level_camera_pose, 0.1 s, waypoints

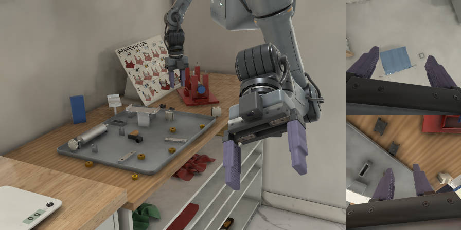R -1 514 1741, 0 100 0, 93 0 38, 39. L 120 291 524, -11 54 -84, 81 -44 -39, 94. Base. Camera 1499, -1 35 94, 100 4 0
R500629685500600500593500538039 L530573381489554416581456461094 B500500500

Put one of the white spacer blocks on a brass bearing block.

R493637670500600500593500536039 L530573381489555417580456460094
